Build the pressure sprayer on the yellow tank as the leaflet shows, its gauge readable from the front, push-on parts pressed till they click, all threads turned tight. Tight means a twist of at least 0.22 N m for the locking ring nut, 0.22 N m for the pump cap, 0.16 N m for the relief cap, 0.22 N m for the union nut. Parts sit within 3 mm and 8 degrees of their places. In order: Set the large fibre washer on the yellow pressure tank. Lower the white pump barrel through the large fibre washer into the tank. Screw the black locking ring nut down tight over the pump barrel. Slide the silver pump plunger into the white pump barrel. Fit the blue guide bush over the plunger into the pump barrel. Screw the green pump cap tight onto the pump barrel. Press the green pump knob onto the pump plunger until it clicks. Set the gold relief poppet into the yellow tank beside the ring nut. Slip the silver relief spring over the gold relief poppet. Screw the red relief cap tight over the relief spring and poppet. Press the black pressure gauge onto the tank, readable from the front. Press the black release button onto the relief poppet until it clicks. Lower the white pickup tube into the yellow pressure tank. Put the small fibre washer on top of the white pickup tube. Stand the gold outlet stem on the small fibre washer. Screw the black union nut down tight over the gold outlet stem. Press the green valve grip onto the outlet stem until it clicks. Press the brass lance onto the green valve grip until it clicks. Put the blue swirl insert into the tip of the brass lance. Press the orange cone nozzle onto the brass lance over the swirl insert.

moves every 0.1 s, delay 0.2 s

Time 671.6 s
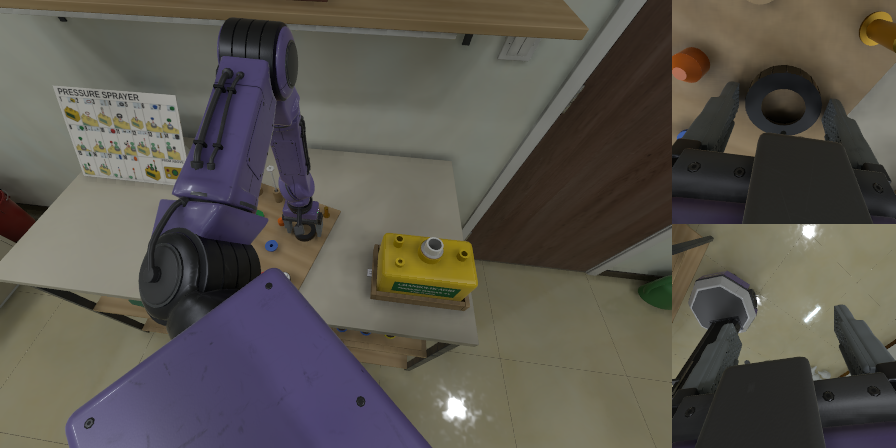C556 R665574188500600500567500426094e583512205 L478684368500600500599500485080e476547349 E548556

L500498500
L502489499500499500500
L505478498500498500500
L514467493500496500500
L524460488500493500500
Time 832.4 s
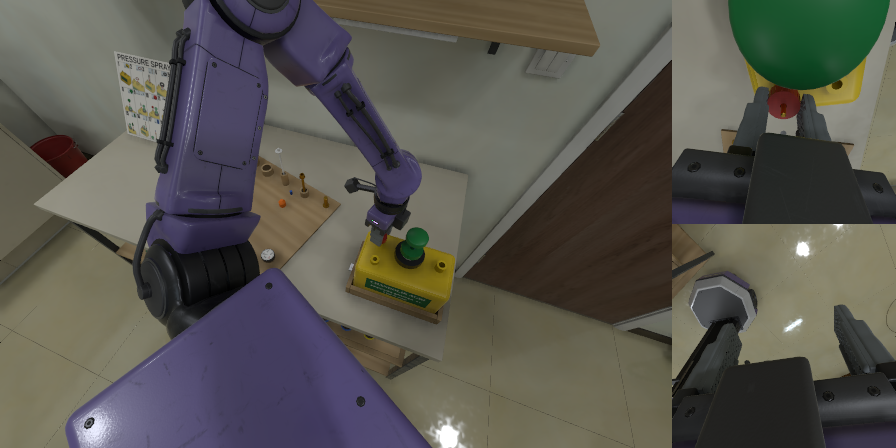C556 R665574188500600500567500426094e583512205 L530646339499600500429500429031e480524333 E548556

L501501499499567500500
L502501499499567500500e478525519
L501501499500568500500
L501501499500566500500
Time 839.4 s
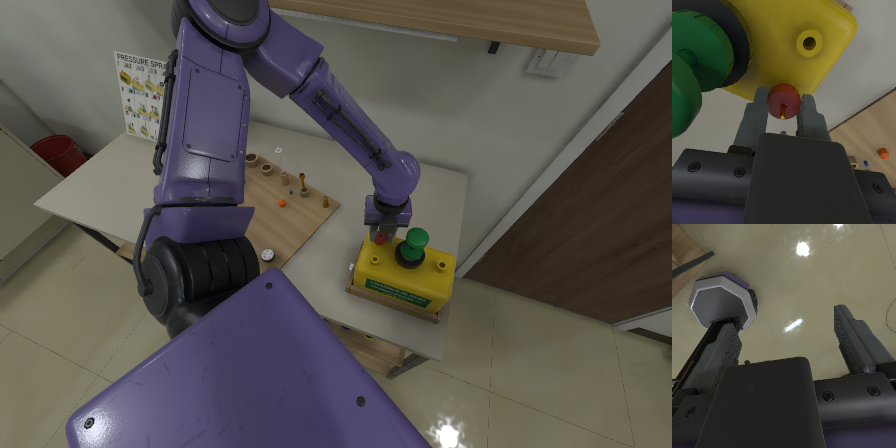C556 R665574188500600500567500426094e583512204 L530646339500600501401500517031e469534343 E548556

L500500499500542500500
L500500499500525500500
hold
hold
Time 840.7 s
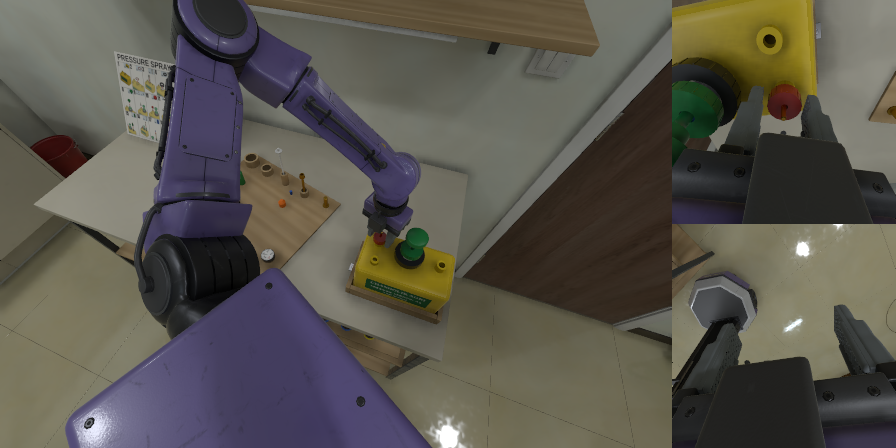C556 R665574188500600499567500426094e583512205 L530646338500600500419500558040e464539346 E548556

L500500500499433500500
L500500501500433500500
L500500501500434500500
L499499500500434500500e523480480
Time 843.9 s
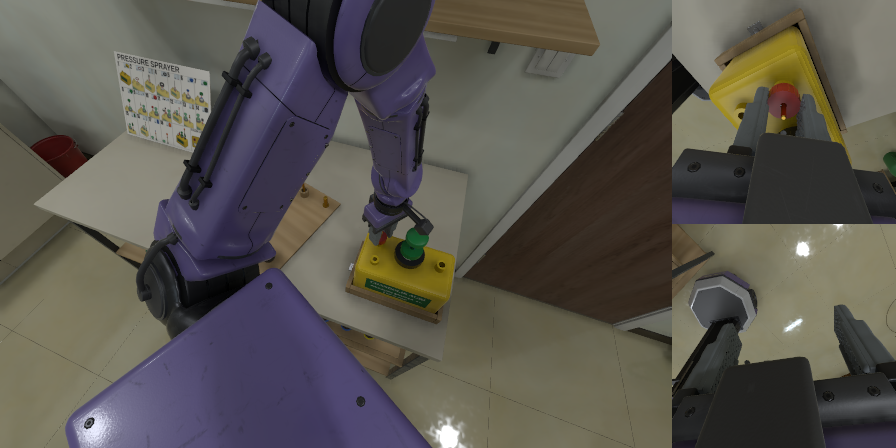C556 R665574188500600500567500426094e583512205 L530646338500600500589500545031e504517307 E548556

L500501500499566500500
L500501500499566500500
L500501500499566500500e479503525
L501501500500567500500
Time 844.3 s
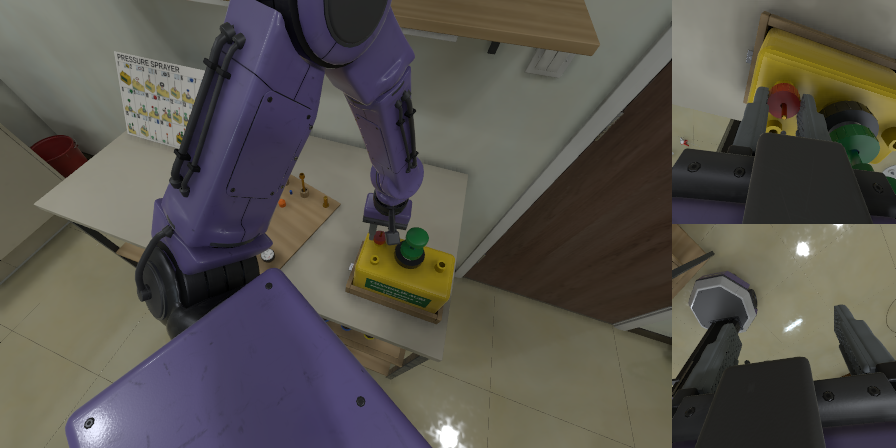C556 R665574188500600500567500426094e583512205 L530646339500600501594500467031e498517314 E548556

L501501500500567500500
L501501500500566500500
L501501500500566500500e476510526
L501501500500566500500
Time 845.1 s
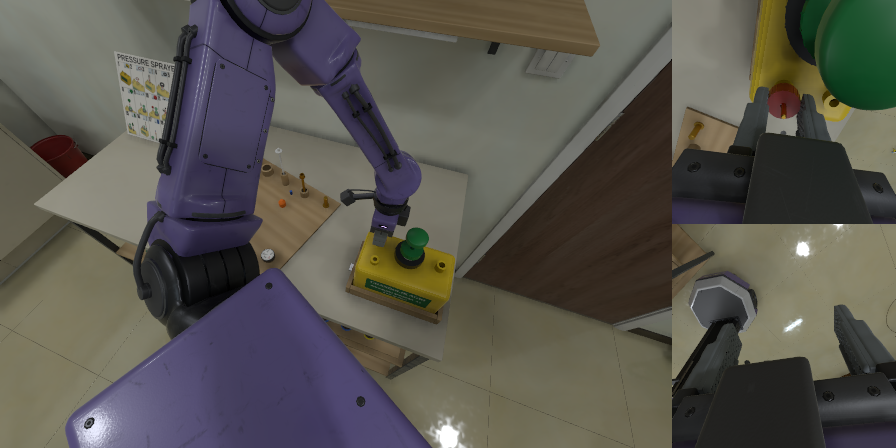C556 R665574188500600500567500426094e583512205 L530646339500600500460500408031e483522331 E548556

L501501500500567500500
L501501499500567500500
L501501499499566500500
L501501499499566500500e479524518
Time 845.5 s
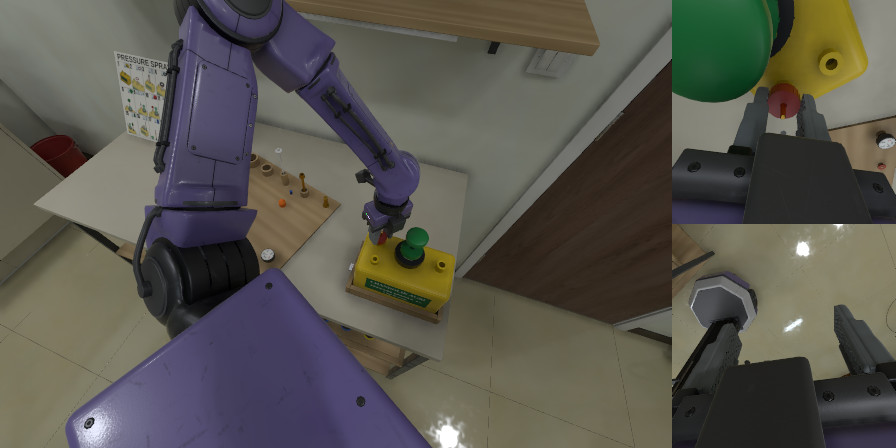C556 R665574188500600500567500426094e583512205 L530646339500600501406500467031e474528339 E548556

L501501499499566500500
L501501499500565500500
L501501499500555500500
L501501499500543500500e489516508
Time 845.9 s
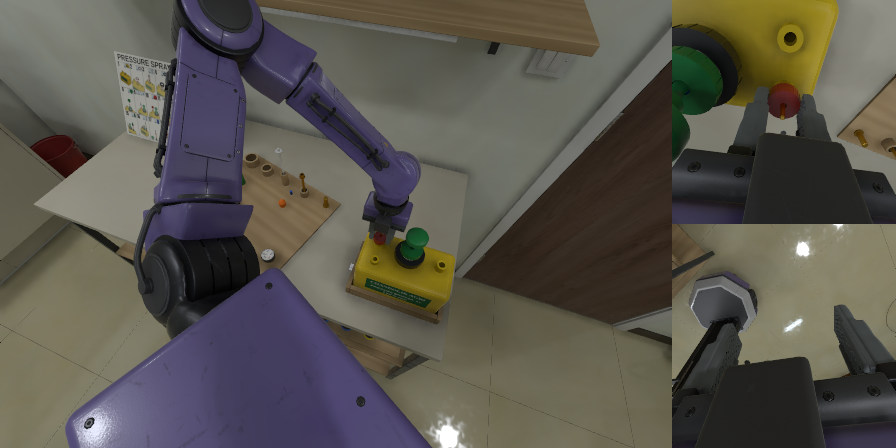C556 R665574188500600500567500426094e583512204 L530646339500600500411500546031e467536345 E548556

L501501499500525500500
hold
hold
hold
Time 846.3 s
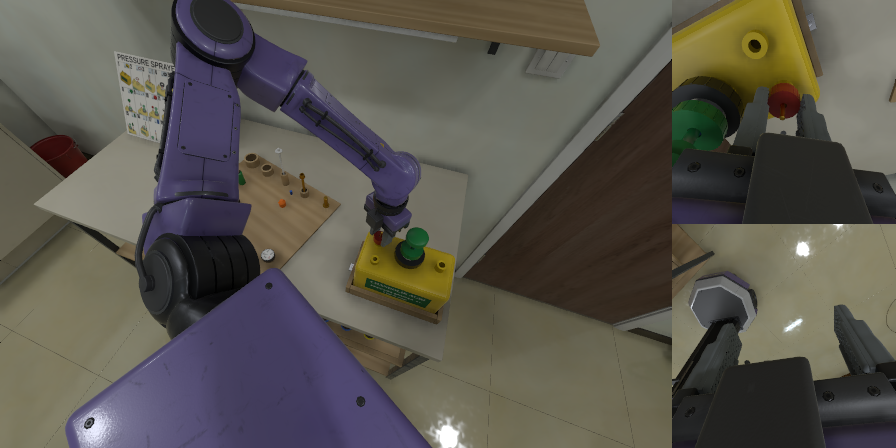C556 R665574188500600500567500426094e583512205 L530646339500600501443500582031e463542348 E548556

L501500500500500500500
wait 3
L501500499500488500510
L501501499499474500509
L501501499499456500500
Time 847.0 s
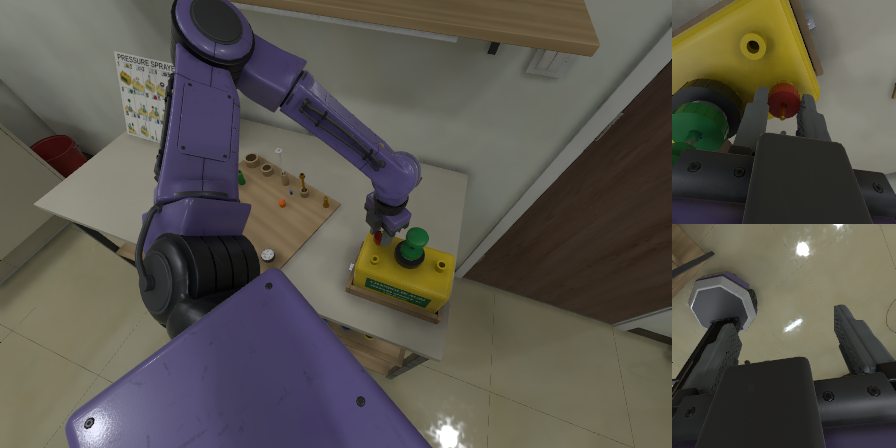C556 R665574188500600500567500426094e583512205 L530646339500600501444500583031e462542348 E548556

L500501499499444500500e513484492
L499500499500436500500
L499500499500434500500
L499500500500433500500e519479485
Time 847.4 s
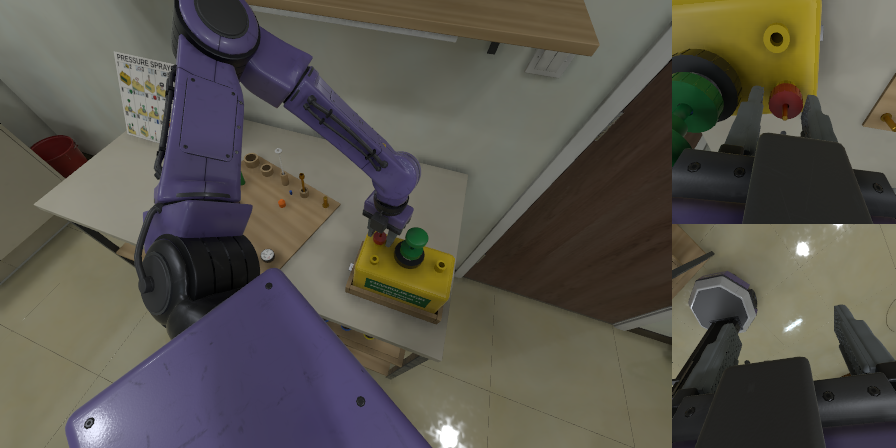C556 R665574188500600499567500426094e583512205 L530647339500600500414500551040e465538346 E548556

L500500500500433500500
L500500500500433500500
L500500500500433500500
L499500500500433500500
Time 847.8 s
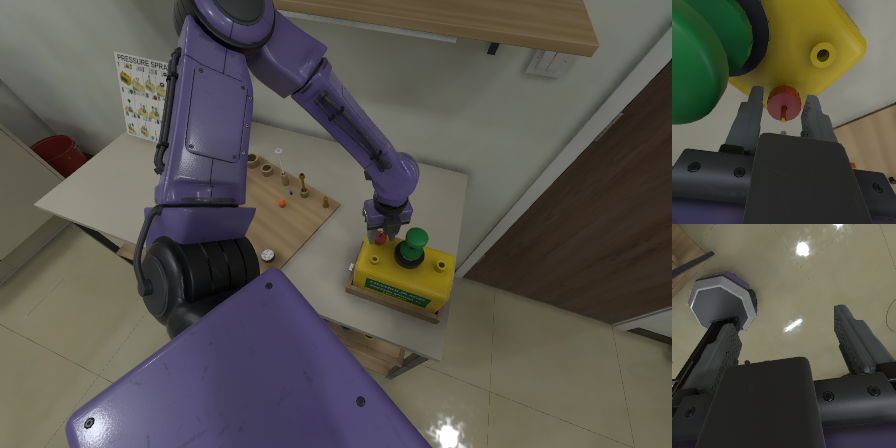C556 R665574188500600499567500426094e583512205 L530647339501600500404501472040e472531341 E548556

L500500500500433500500e523484478
L500500500500434500500
L500500500499434500500
L500499500500434500500
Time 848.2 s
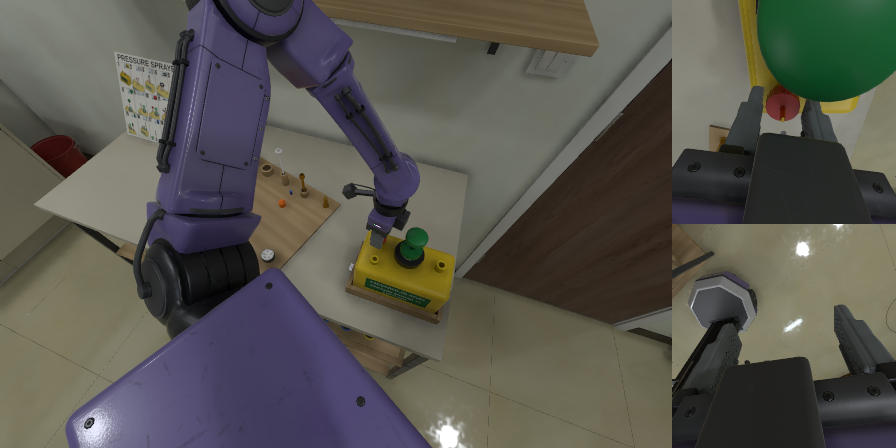C556 R665574188500600499567500426094e583512205 L530647339500600501456501410040e481524333 E548556

L499500500500433500500
L500500500500433500500
L500500500500433500500
L500500500500434499500
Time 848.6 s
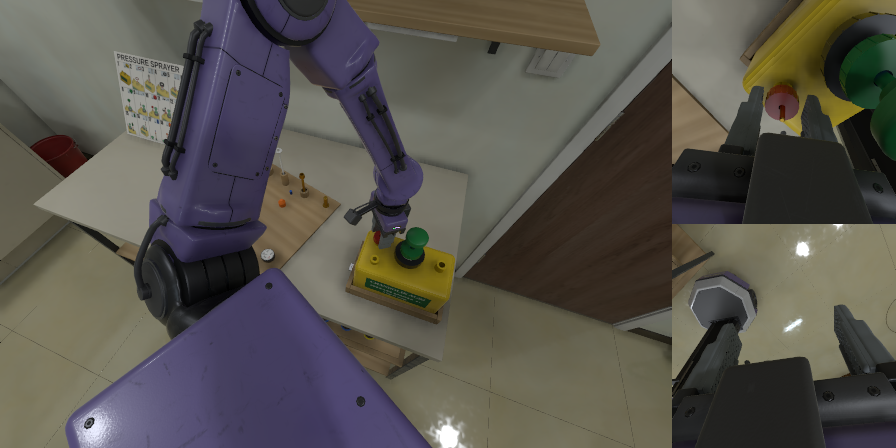C556 R665574188500600499567500426094e583512204 L530647338500600500536500407040e490519324 E548556

L500500500500434499500
L499500500500434500500
L500500500500434500500
L500500500500434500500e516500483
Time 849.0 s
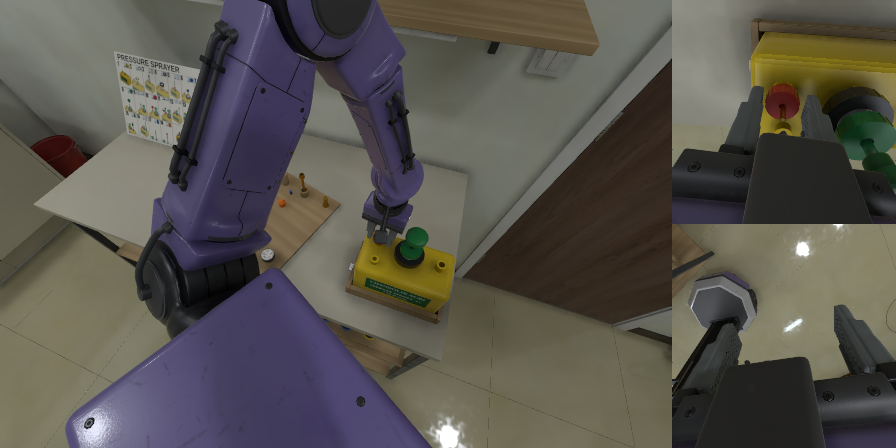C556 R665574188500600499567500426094e583512205 L530647339500600500593500463040e497518316 E548556

L501500500500435500500
L500500500500445500500
L500500500500458500500
L500500500500475499500
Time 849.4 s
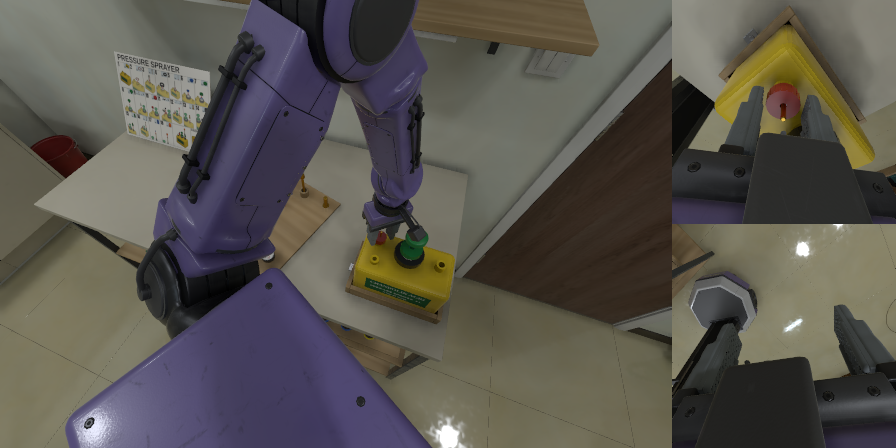C556 R665574188500600500567500426094e583512205 L530647339500600500590500543040e503518310 E548556

hold
hold
hold
L500500500500511500486
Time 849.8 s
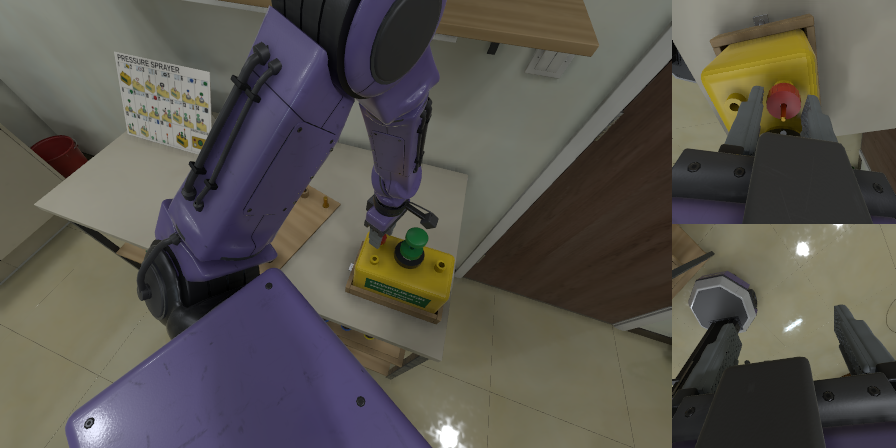C556 R665574188500600500567500426094e583512205 L530647339500600500567500574040e506518306 E548556

L500500499500524500500
L500500499500541500500
L500500500500553500500
L500500500500560500500
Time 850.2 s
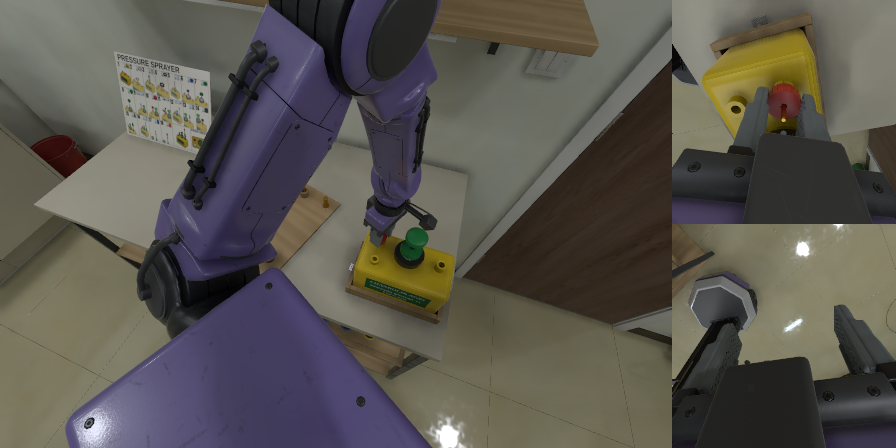C556 R665574188500600500567500426094e583512205 L530647339500600500575500566031e505518307 E548556

L500500500500562500500
L500500500500563500500
L500499500500563500500
L500499500500563500500
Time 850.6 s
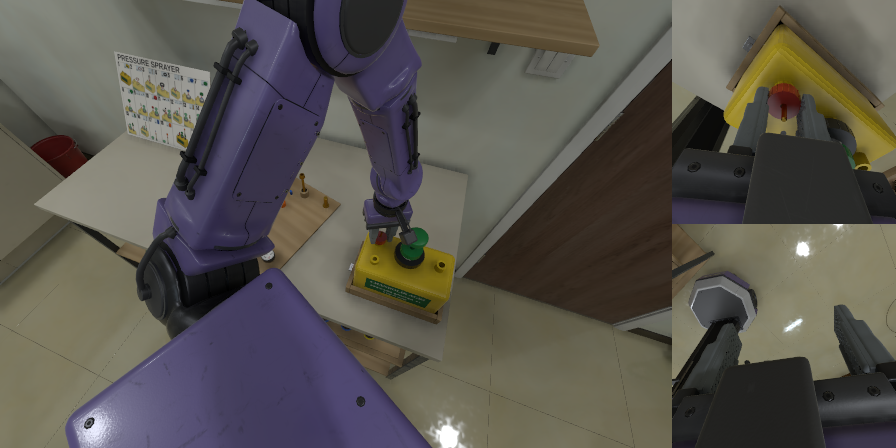C556 R665574188500600500567500426094e583512205 L530647339500600500600500503031e500518313 E548556

L501499500500562500500
L501499500500563501500e479505523
L501499500500563500500
L501500500500563500500
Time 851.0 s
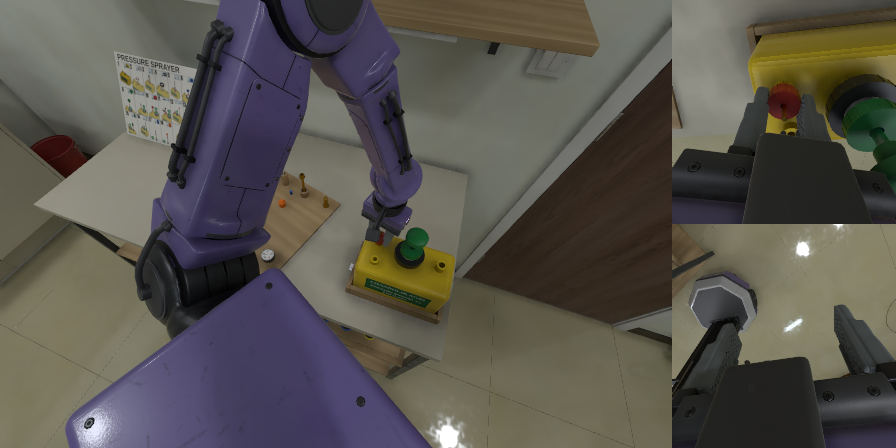C556 R665574188500600500567500426094e583512204 L530647338500600500573500432031e494518319 E548556

L501500500500562500500
L501500499500562500500
L501500499500563500500
L501499499500563500500
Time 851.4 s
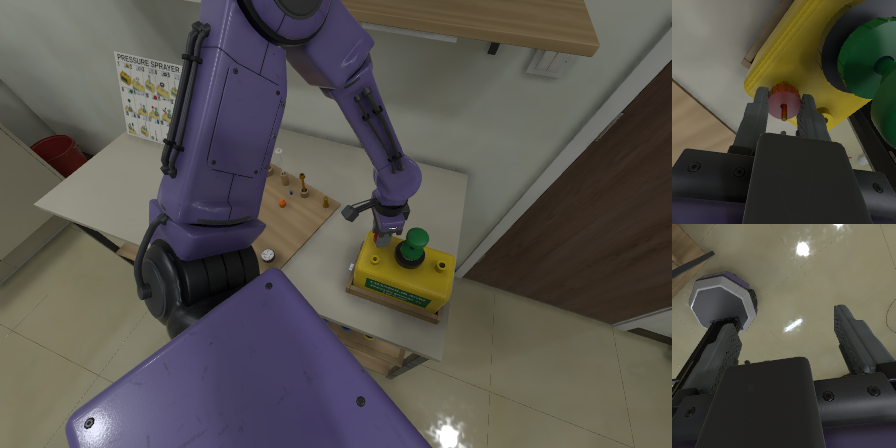C556 R665574188500600500567500426094e583512204 L530647339500600500505500400031e486521328 E548556

L501499499500561499500e473518523
L501499499500552499500
L501500499500540499500
L501499499500524500500
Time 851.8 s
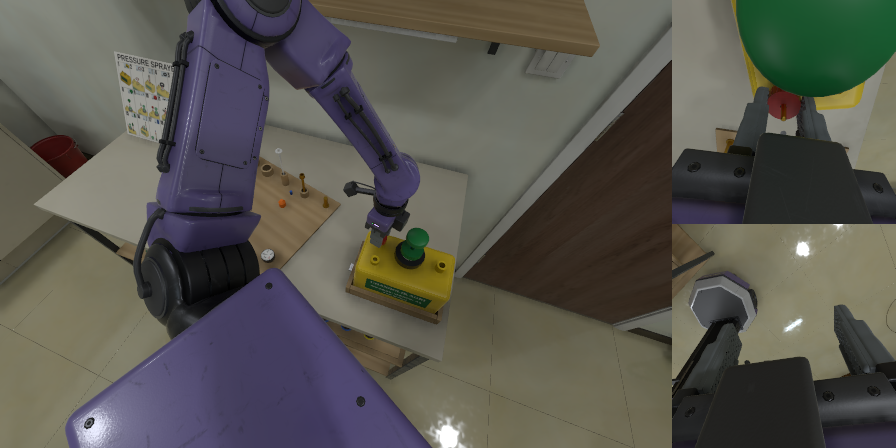C556 R665574188500600500567500426094e583512204 L530647339500600501434500425031e478526336 E548556

L501499499
hold
hold
hold
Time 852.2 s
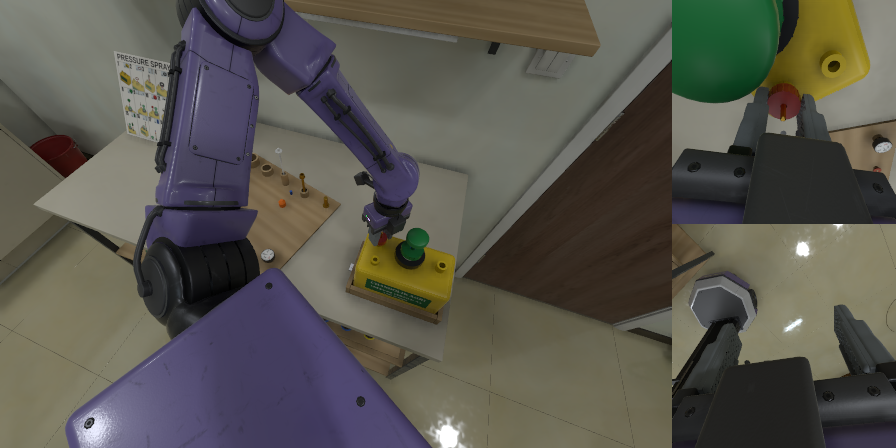C556 R665574188500600499567500426094e583512204 L530647338500600501411500454031e474529339 E548556

L501499499499504499490
L501499499500509499500
L501499499500512500500
L501499499500513500500
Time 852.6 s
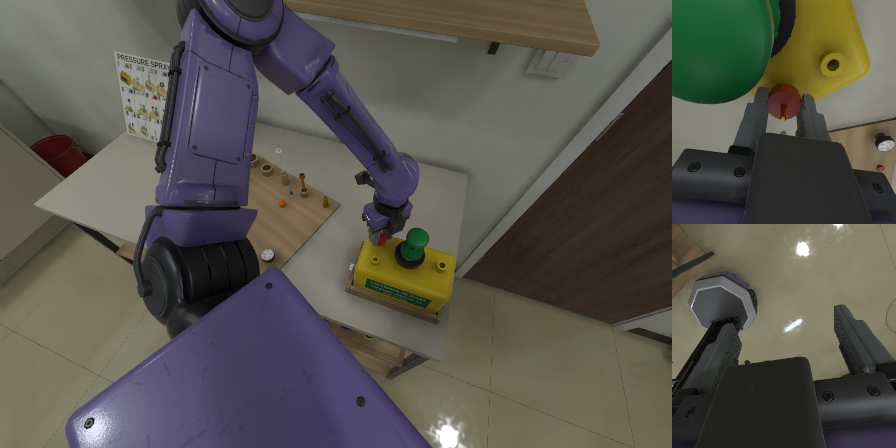C556 R665574188500600499567500426094e583512204 L530647339500600500410500457030e474529339 E548556

L501499499500513500500
L500499499500513500500
L500500499500513500500
L500500499500514500500
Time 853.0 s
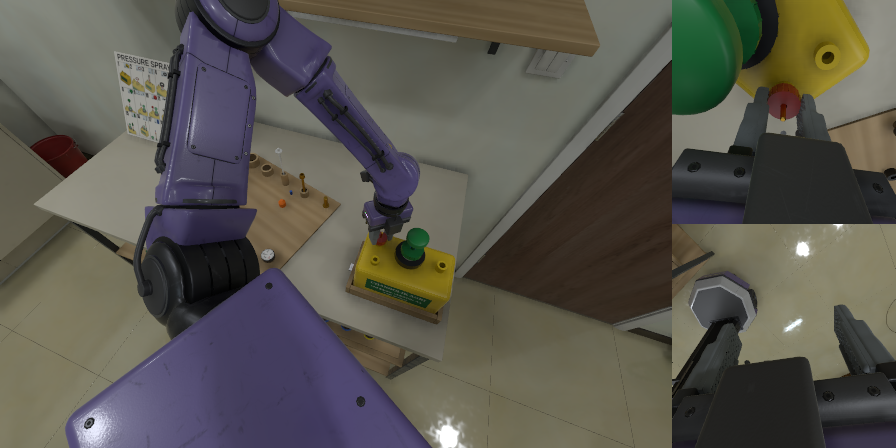C556 R665574188500600499567500426094e583512204 L530647339500600500404500472030e473531341 E548556

L500499499500514500500e492507506
L500499499500513500500
L500499499500511500500
L500499499500508500500
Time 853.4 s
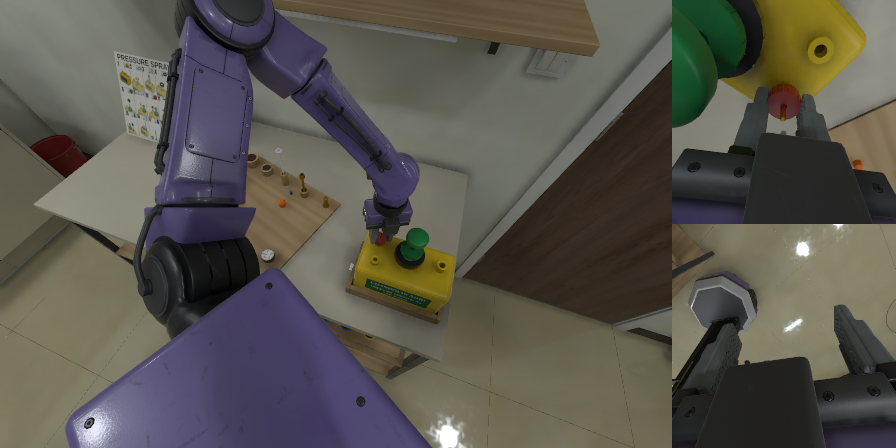C556 R665574188500600499567500426094e583512204 L530647339500600501401500489030e471532342 E548556

L500500499500499500500
hold
hold
hold
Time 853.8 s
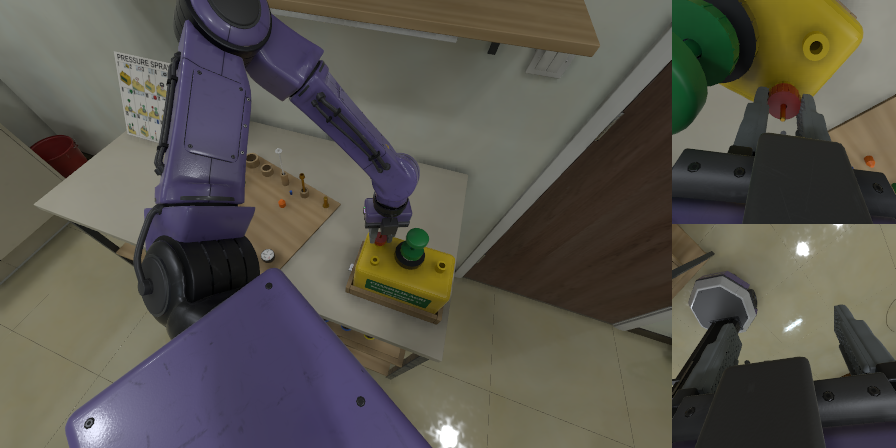C556 R665574188500600499567500426094e583512204 L530647338500600500400500495030e470534343 E548556

hold
L500499500500502500500
L501499500500505500500
L501499500500508500500
L501499499500510500500
L501499499500511500500
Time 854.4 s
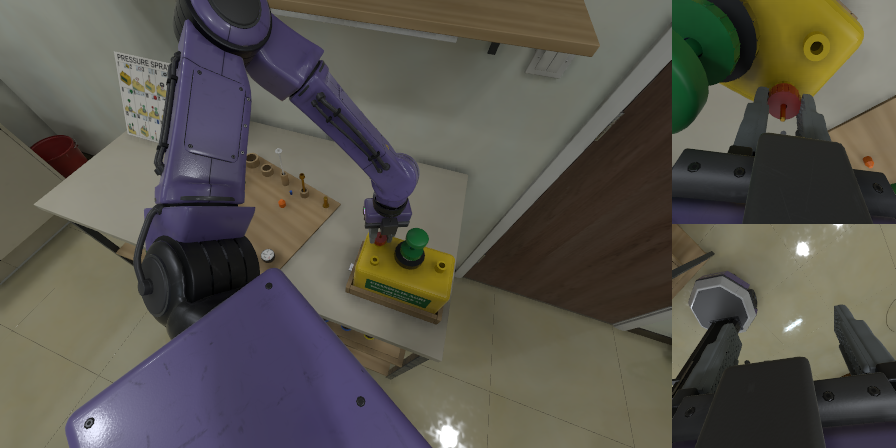C556 R665574188500600499567500426094e583512204 L530647339500600501400500495030e469534343 E548556

L501499499500511500500
L501499499500511500500
L501499499500510500500
L501499499500508500500
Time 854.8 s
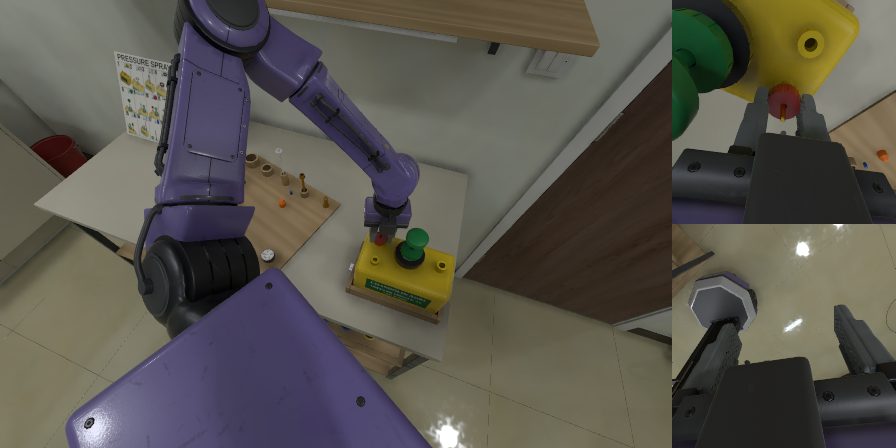C556 R665574188500600499567500426094e583512204 L530647339500600501400500507030e469535344 E548556

hold
hold
L501499499500502500500
hold
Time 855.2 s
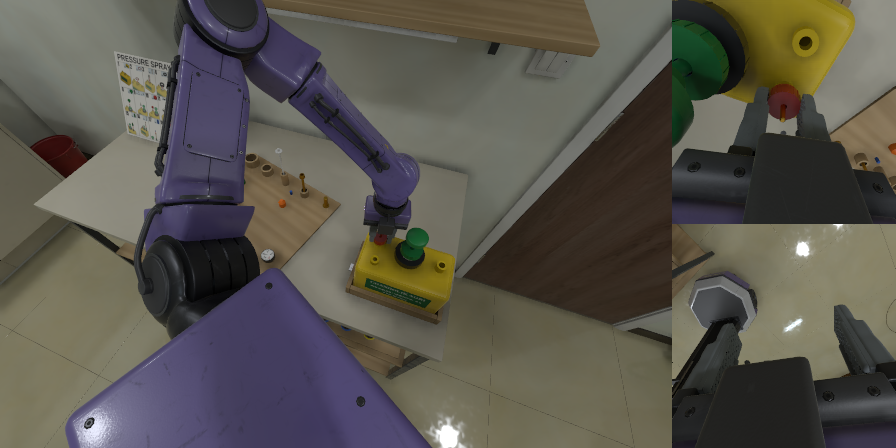C556 R665574188500600499567500426094e583512204 L530647339500600501401500515031e468535344 E548556

L501499499500502500511
hold
L500499499
hold
L499500500500498500500
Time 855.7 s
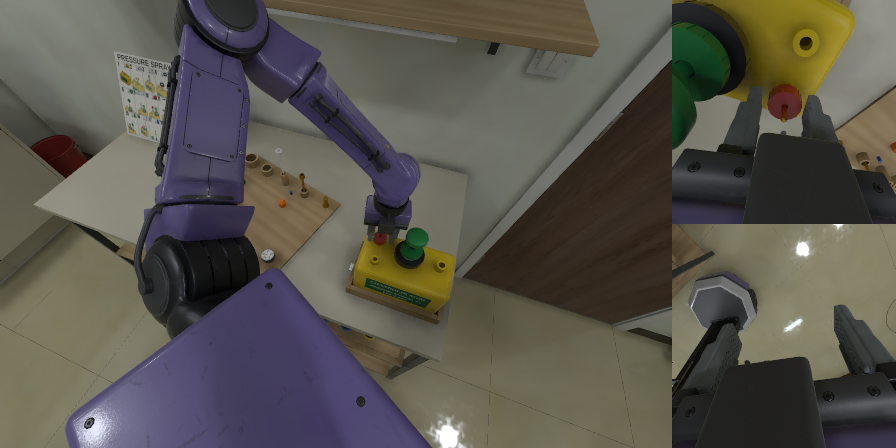C556 R665574188500600499567500426094e583512205 L530647339500600501401500516042e468535344 E548556

L499498500500489500500
L500496500500476500500e503493495
L500494499500459500500
L500493499500446500500
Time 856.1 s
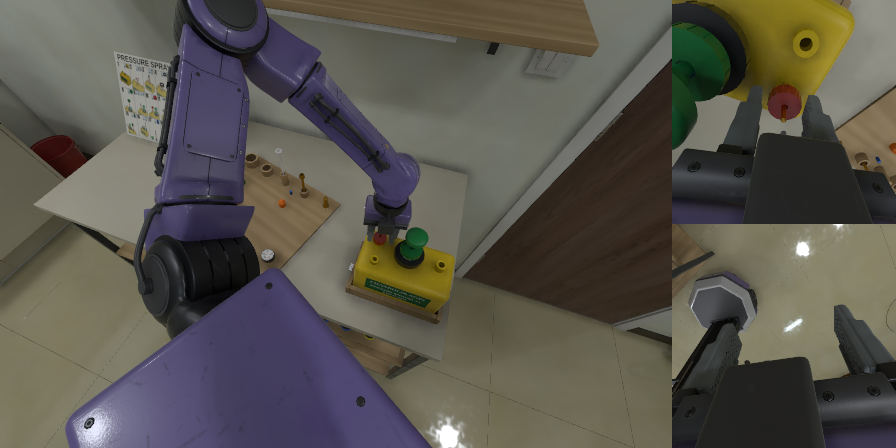C556 R665574188500600499567500426094e583512205 L530647339500600501401500512042e469535344 E548556

L500491500500438500500
L500491500500435500500e516476479
L500490500500434499500
L500491500500434499500
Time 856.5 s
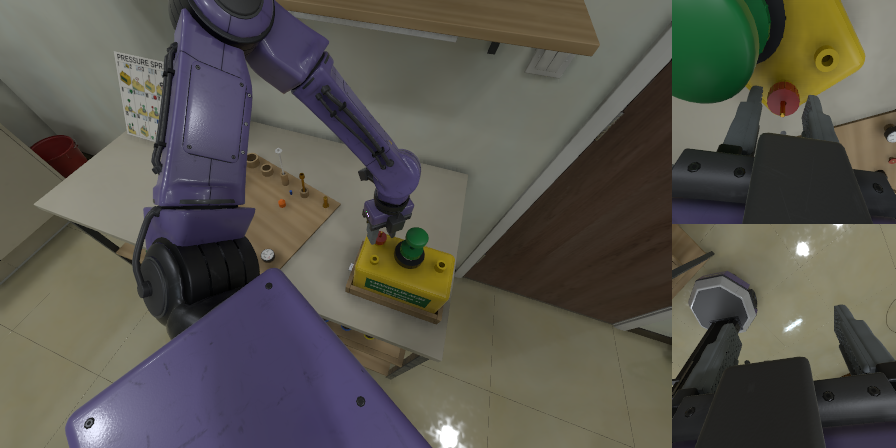C556 R665574188500600499567500426094e583512205 L530644338500600501411500455042e472528339 E548556

L500491501500434500500
L500491500500435500500
L500491500500435500500
L500491500500437500500
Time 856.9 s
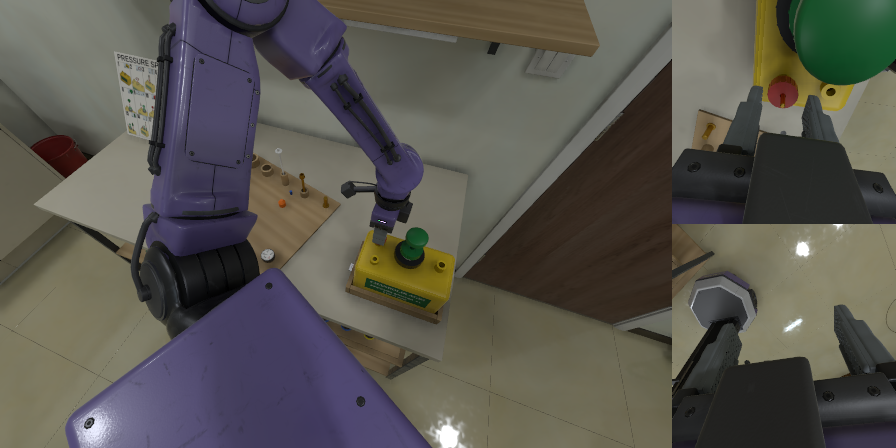C556 R665574188500600499567500426094e583512205 L530641338500600501471501404042e479520330 E548556

L499492500500446500500e512489479
L499494501500458500500
L499497500500475500500
hold
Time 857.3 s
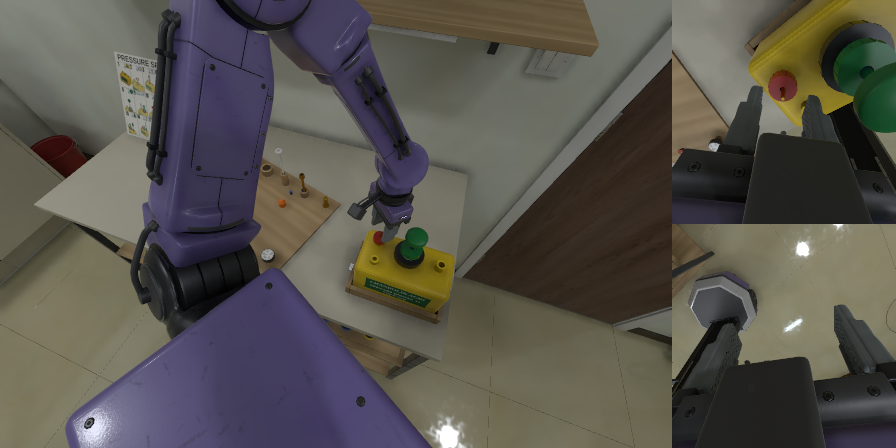C556 R665574188500600500567500426094e583512205 L530638339500600501546501411042e485514320 E548556

L500500500
hold
hold
L494491501500499500513
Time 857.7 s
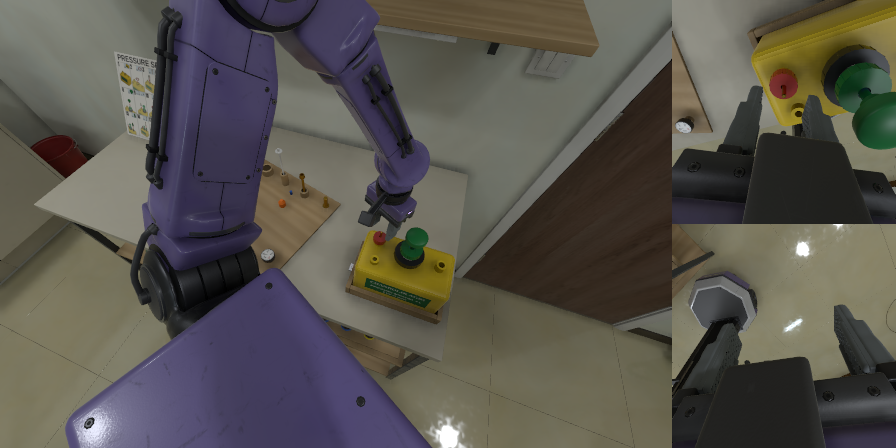C556 R665574188500600499567500426094e583512205 L530637339500600501565501424042e486514318 E548556

L486484502500498500500
L470483505500495500500
L455490508500492500500
L445501511500490500500
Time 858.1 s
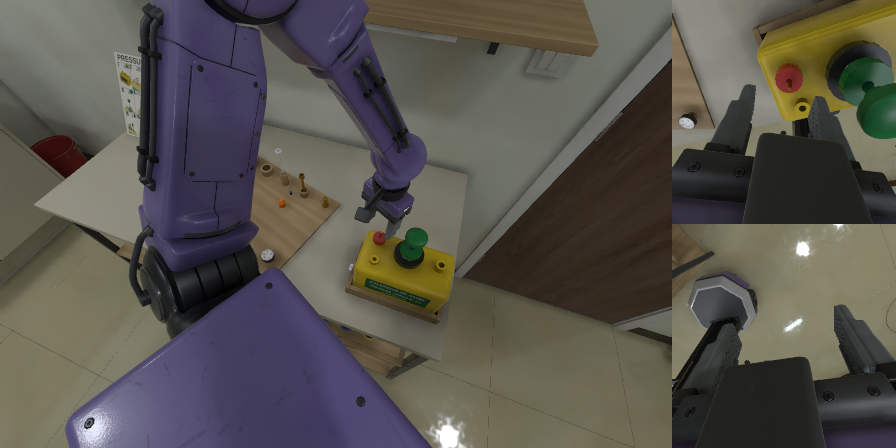C556 R665574188499600499567500426094e583512205 L527634339500600501566501425055e483512317 E548556

L442512514500488500500
L443521515499486500500
L444527516500485500500
L446532514500484501500
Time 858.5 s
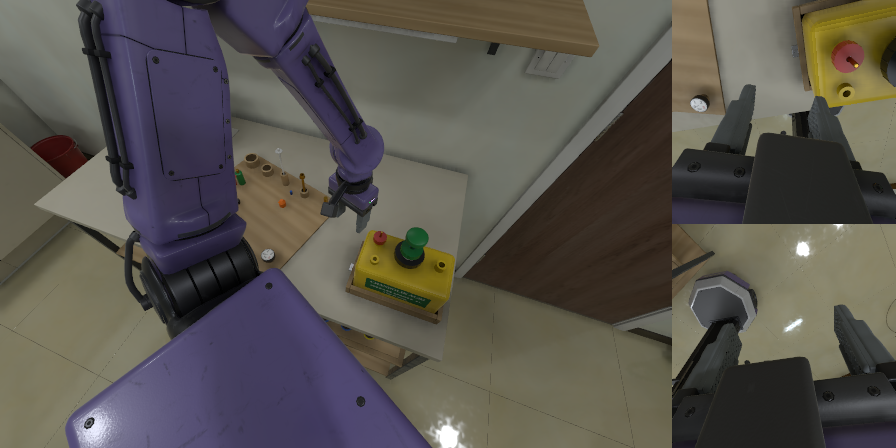C556 R665574188500600500567500426094e583512205 L509635343500600501575500434055e473509316 E548556

L446534512500483501500
L447535510500482501500
L446535507500482500500
L445534503500483500500
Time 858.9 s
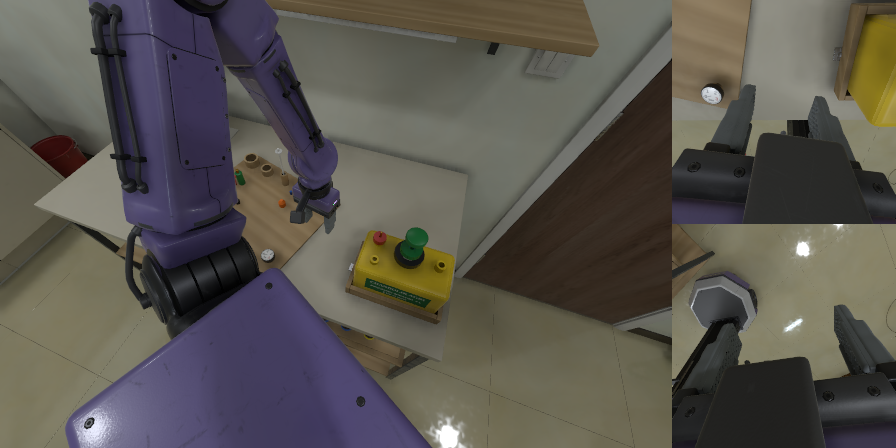C556 R665574188500600500567500426094e583512205 L489646348500600500586500450055e469513322 E548556

L444532498501485501500
L445531493501486501500
L448531490501488501500
L456530489500490500500
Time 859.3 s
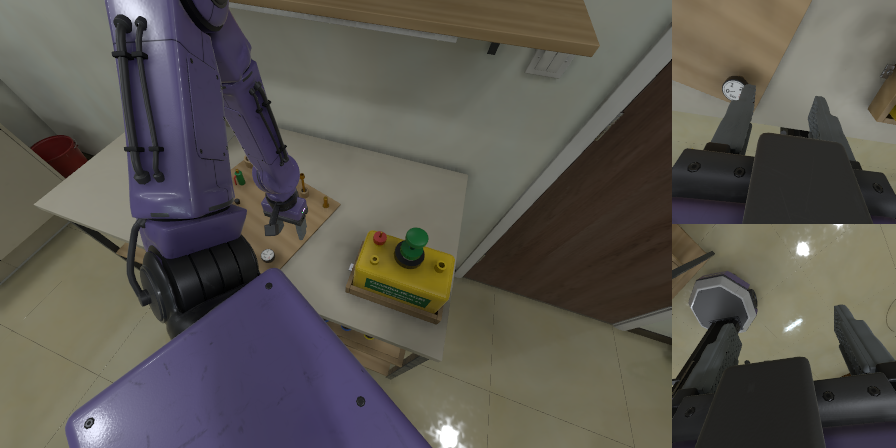C556 R665574188500600500567500426094e583512204 L470658349500600500595499468055e464520332 E548556

L465529491500492501500
L477526494500494501500
L487522496500496501500
L495514498
